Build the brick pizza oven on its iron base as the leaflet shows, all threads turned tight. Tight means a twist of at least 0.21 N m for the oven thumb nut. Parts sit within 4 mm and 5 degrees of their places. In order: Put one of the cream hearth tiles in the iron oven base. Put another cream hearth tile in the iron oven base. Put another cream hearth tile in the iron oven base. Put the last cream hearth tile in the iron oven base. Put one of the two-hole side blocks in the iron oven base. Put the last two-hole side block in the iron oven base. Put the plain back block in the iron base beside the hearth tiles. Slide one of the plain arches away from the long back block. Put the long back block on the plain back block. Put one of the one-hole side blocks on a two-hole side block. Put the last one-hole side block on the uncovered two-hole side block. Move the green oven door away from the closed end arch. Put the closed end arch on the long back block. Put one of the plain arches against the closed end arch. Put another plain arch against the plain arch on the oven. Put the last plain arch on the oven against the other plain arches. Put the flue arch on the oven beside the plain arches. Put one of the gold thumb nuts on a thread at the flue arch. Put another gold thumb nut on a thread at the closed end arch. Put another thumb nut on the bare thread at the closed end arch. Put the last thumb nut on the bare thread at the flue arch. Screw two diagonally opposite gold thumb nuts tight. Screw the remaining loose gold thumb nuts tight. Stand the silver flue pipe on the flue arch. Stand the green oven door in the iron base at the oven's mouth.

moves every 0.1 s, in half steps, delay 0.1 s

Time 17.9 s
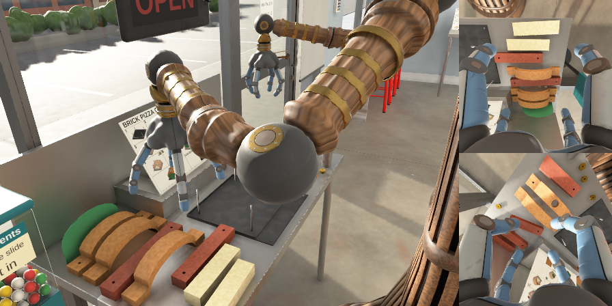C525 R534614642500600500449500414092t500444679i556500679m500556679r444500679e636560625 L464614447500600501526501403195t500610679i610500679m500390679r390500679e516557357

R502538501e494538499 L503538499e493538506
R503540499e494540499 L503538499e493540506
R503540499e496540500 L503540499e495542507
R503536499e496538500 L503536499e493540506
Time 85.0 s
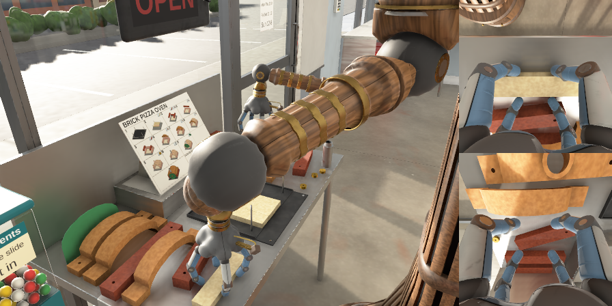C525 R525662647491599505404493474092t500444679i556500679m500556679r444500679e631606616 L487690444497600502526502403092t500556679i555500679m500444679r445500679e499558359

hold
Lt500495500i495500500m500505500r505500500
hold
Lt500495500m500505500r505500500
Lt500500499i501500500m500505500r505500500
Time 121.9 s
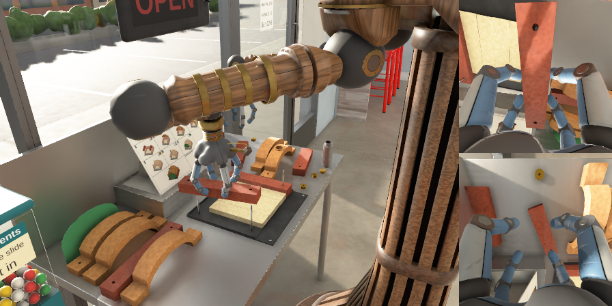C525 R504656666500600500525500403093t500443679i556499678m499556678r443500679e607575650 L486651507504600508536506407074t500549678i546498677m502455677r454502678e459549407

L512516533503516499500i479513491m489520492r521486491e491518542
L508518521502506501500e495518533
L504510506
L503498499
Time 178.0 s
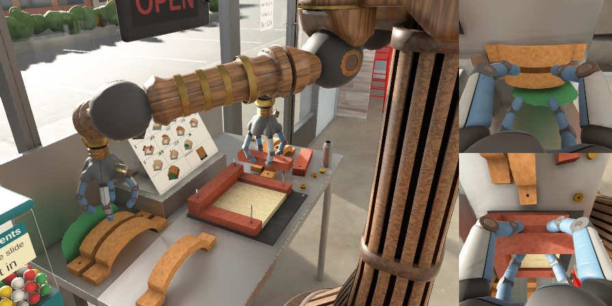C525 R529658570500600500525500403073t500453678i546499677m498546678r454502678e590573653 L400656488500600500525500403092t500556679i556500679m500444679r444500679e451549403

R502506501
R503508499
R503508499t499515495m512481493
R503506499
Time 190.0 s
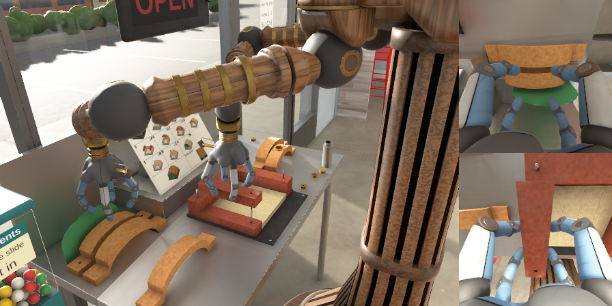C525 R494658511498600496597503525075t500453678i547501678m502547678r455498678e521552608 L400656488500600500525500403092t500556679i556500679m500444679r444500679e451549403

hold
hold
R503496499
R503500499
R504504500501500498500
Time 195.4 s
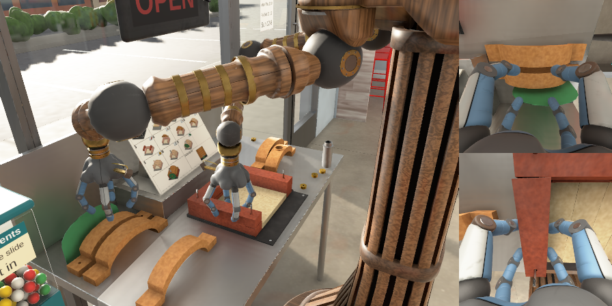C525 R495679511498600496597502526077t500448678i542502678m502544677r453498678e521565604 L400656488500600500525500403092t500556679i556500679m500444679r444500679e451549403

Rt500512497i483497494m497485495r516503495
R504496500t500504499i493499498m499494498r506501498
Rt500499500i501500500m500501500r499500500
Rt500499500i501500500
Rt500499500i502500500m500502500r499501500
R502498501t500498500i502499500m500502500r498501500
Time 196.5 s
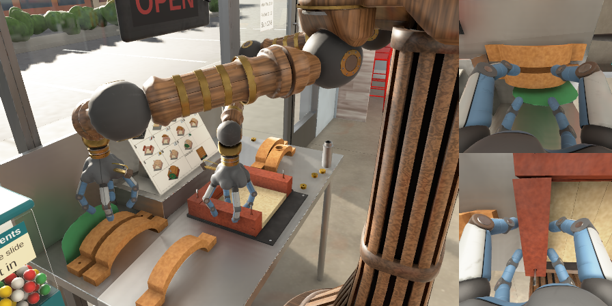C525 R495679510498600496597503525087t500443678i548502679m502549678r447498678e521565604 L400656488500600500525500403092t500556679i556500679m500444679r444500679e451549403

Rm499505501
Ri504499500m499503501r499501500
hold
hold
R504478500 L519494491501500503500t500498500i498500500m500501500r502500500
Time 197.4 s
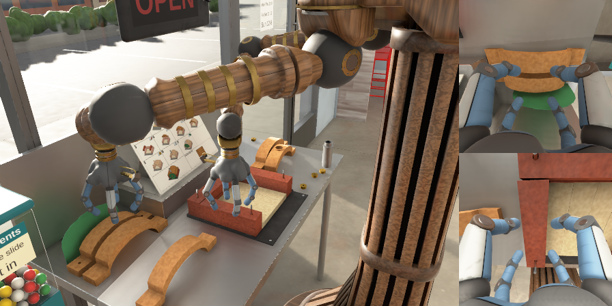C525 R495670511498600496597503525091t500445678i555500679m501555679r445500678e521559606 L406658484494600503526505404089t500554679i554500679m500445679r446500679e455549395

R512442527501528498500 L521544492506500507500
R513458536499536497500 L507526499
R514474539499538497500
R515484535499536497500e522492531
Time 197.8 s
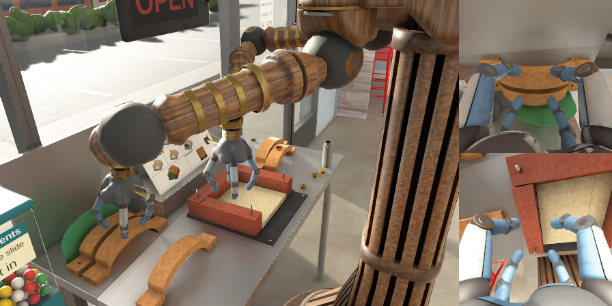C525 R497656516498600496600502504091t500445678i555500679m500555679r445500678e526553615 L411667481486599508525511404089t500554679i554500679m500445679r446500679e460555388

R516488533501536498500e519494526
R515490530501536498500
R513494530501536498500
R512496529501536498500
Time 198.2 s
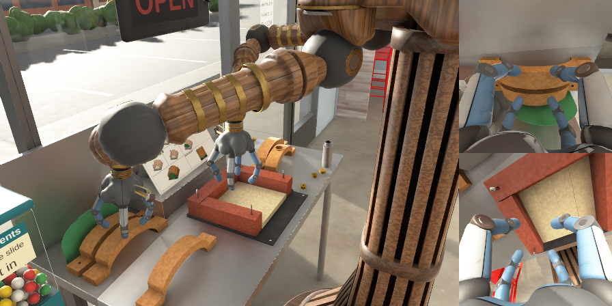C525 R499654523498600496598501479091t500445678i555500679m500555679r445500678e530552620 L411667481486599508525511404089t500554679i554500679m500445679r446500679e460555388

R512496529500536500500
R512496527500536500500
R513496525499536497500
R511498524499536497500
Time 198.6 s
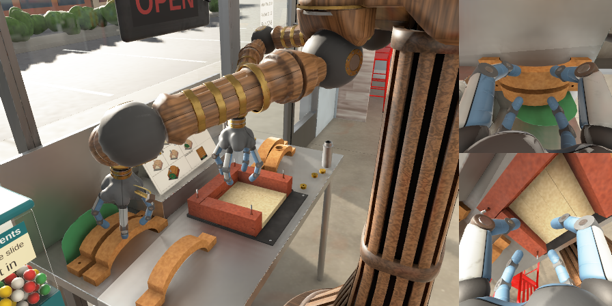C525 R502653530498600497586500449091t500445678i555500679m500555679r445500678e537555627 L411667481486599508525511404089t500554679i554500679m500445679r446500679e460555388

R510498526501536498500e522506520 L502498501
R511498524501536498500e519504517
R511500524500536500500
R512500523500536500500
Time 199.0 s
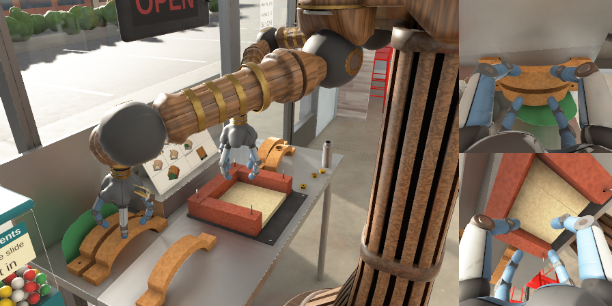C525 R503653534499600497571499429091t500445678i555500679m500555679r445500678e541556631 L411667481486599508525511404089t500554679i554500679m500445679r446500679e460555388

R511498524501536498500
R511498524501536498500
R511500524501536498500
R511500524498536499500
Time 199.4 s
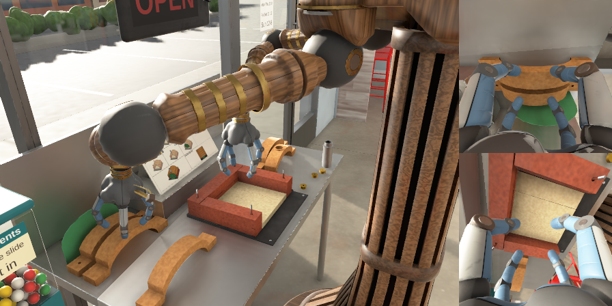C525 R505653540499600497548498412091t500445678i555500679m500555679r445500678e546559635 L411667481486599508525511404089t500554679i554500679m500445679r446500679e460555388

R513500525498536499500e526508516
R513498525501534498500
R511498524501534498500
R509500524500536500500
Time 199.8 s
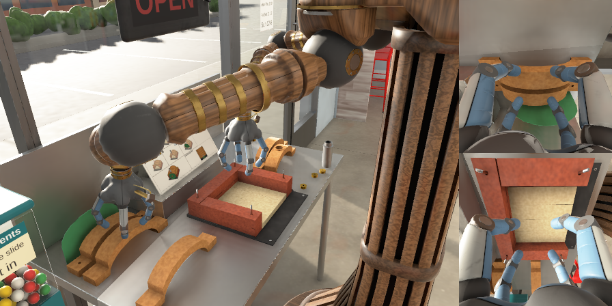C525 R507653545499600497522497403091t500445678i555500679m500555679r445500678e552561639 L411667481486599508525511404089t500554679i554500679m500445679r446500679e460555388

R511500524500536500500
R511498524501536498500
R511498524501536498500
R511500524500536500500
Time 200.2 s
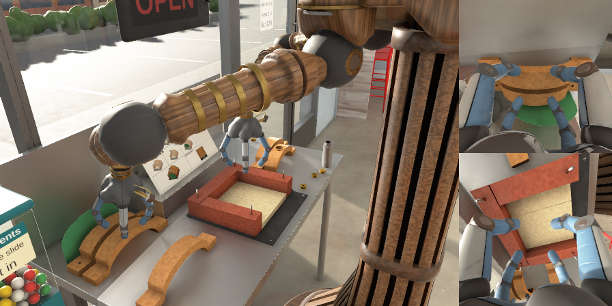C525 R509653551499600497490497401091t500445678i555500679m500555679r445500678e561566643 L411667481486599508525511404089t500554679i554500679m500445679r446500679e460555388

R511500524500536500500
R511498524501536498500
R511498524501536498500e526508511
R511500524500536500500e528506512
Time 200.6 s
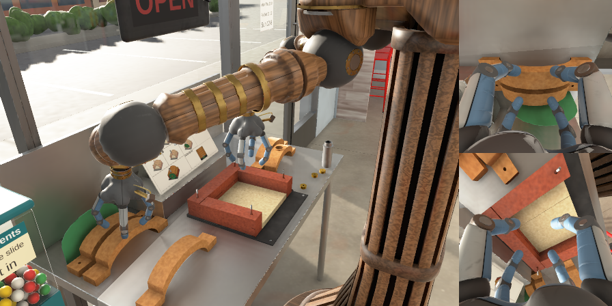C525 R511653557499600498463498407091t500445678i555500679m500555679r445500678e568569646 L411667481486599508525511404089t500554679i554500679m500445679r446500679e460555388

R511500524500536500500
R511500524498536499500
R511500524499536497500
R511500524501536498500
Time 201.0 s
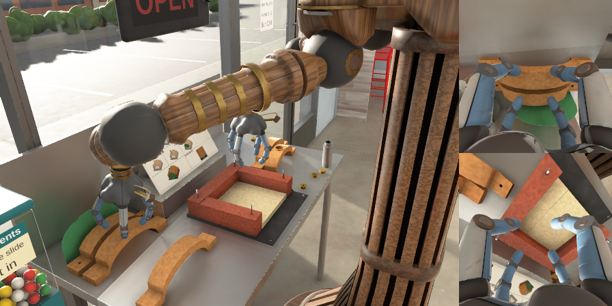C525 R513653561499600497441497419091t500445678i555500679m500555679r445500678e573571648 L411667481486599508525511404089t500554679i554500679m500445679r446500679e460555388

R511498524500536500500
R512498523500536500500
R511500524501536498500
R511500524501536498500
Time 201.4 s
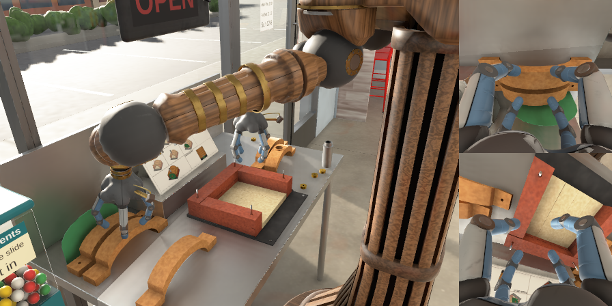C525 R515653567499600497421498439091t500445678i555500679m500555679r445500678e581574650 L411667481486599508525511404089t500554679i554500679m500445679r446500679e460555388

R511498524500536500500e528508506
R511498524500536500500
R511500524500536500500
R511500524500536500500
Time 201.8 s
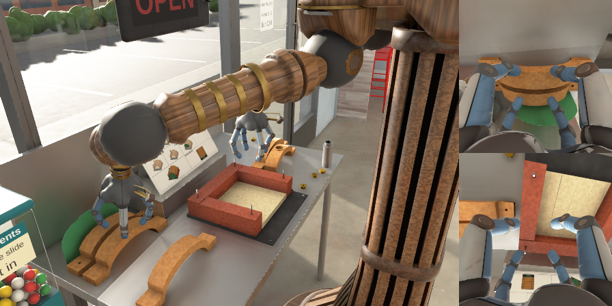C525 R517653572499600498407498464091t500445678i555500679m500555679r445500678e587577651 L411667481486599508525511404089t500554679i554500679m500445679r446500679e460555388

R511498524501536498500
R511500524501536498500
R511500524500536500500
R511500524500536500500
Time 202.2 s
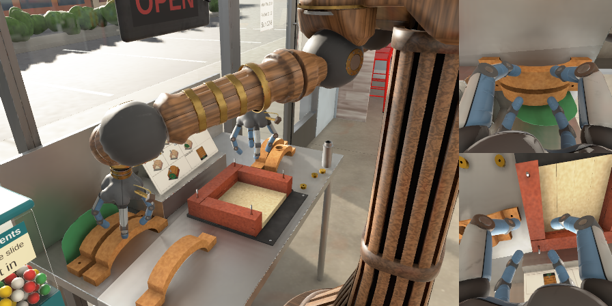C525 R519653578499600498400499495091t500445678i555500679m500555679r445500678e597582651 L411667481486599508525511404089t500554679i554500679m500445679r446500679e460555388

R511500524501534498500
R511498524501536498500e522508501
R509498524500536500500
R511500524500536500500
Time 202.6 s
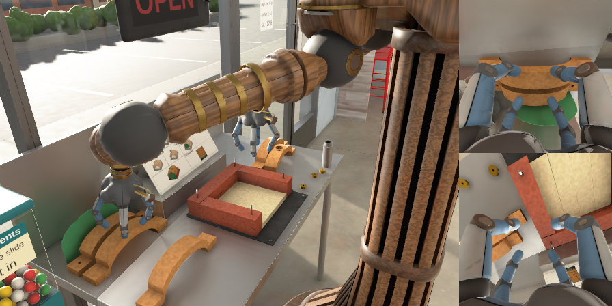C525 R521653583500600498402500520091t500445678i555500679m500555679r445500678e601584651 L411667481486599508525511404089t500554679i554500679m500445679r446500679e460555388

R511500524501536498500
R511498524501536498500
R511498524502536501500
R511500524502536501500
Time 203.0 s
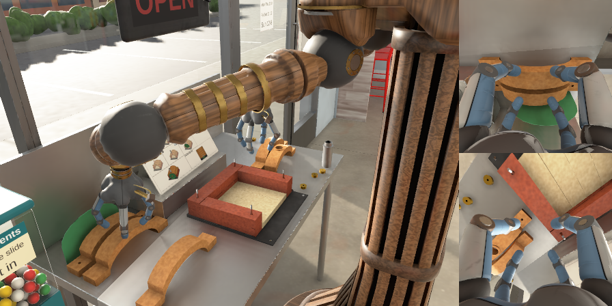C525 R523653588500600498411501546091t500445678i555500679m500555679r445500678e608587650 L411667481486599508525511404089t500554679i554500679m500445679r446500679e460555388

R510500522500536500500e522512494
R509500524500536500500
R511498524501536498500
R511498524501536498500
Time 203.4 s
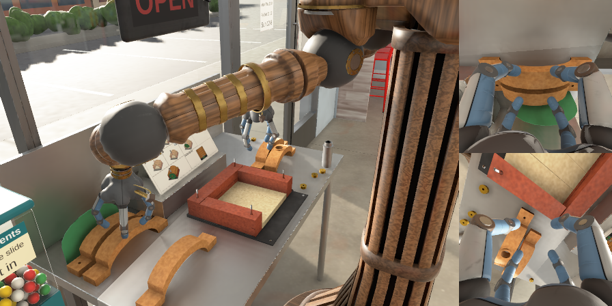C525 R525653594499600499431501572091t500445678i555500679m500555679r445500678e615591648 L411667481486599508525511404089t500554679i554500679m500445679r446500679e460555388

R510500522500536500500
R512500523500536500500
R511498524500536500500e517506496
R509498524500536500500e512478512
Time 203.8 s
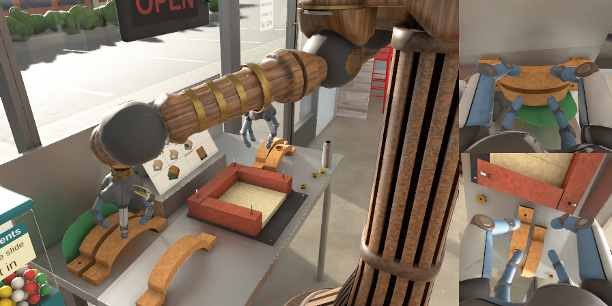C525 R526653599500600498450501587091t500445678i555500679m500555679r445500678e620595646 L411667481486599508525511404089t500554679i554500679m500445679r446500679e460555388

R509500524500536500500e510474513
R511500524501536498500e514494502
R510500522500532500500e516510494
R508498512502520501500
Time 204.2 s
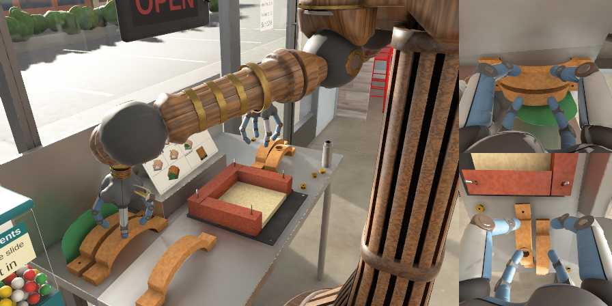C525 R528653605500600499480501598091t500445678i555500679m500555679r445500678e625593647 L411667481486599508525511404089t500554679i554500679m500445679r446500679e460555388

R505498504
hold
hold
hold
hold
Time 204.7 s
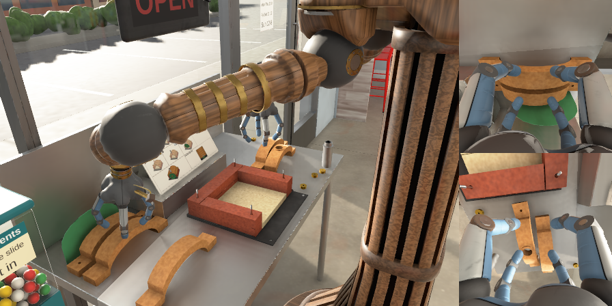C525 R529653606500600499485501599091t500445678i555500679m500555679r445500678e625593647 L411667481486599508525511404089t500554679i554500679m500445679r446500679e460555388

R503500499
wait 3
R504498511500516500500
R508498521500532500500
R511500524500536500500e515502496
R512500523500536500500e512476512
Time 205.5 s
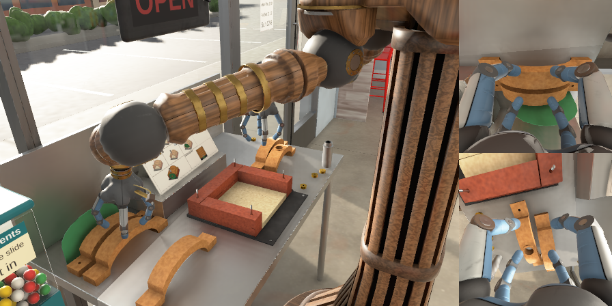C525 R530653609500600499501501600091t500445678i555500679m500555679r445500678e628594646 L411667481486599508525511404089t500554679i554500679m500445679r446500679e460555388

R512500523500536500500e511480509
R511500524500536500500e512502497
R509498524500536500500e513514490
R510498522500536500500e511514490
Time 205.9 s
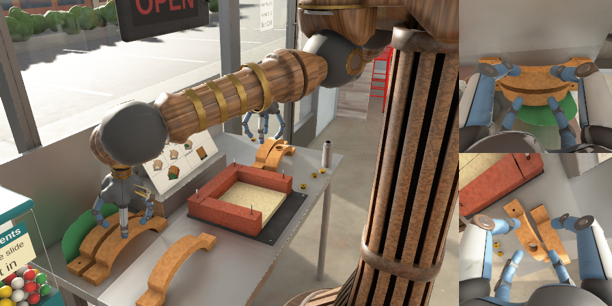C525 R532653614500600499529501596091t500445678i555500679m500555679r445500678e632593646 L411667481486599508525511404089t500554679i554500679m500445679r446500679e460555388

R511498524500536500500
R511500524500536500500
R511500524500536500500
R510498526503536499500
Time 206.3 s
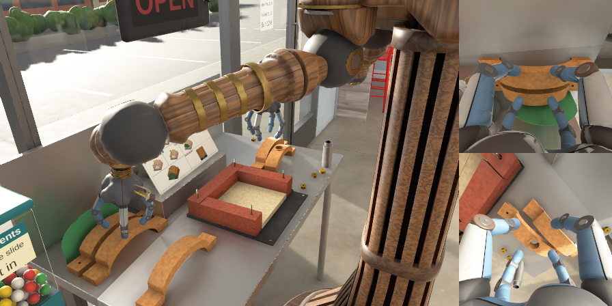C525 R533653619500600499552501586091t500445678i555500679m500555679r445500678e635596643 L411667481486599508525511404089t500554679i554500679m500445679r446500679e460555388

R512498527503536499500e508510492
R513500530500536500500e510510491
R513500530500536500500e511512490
R513500530500536500500e509512489
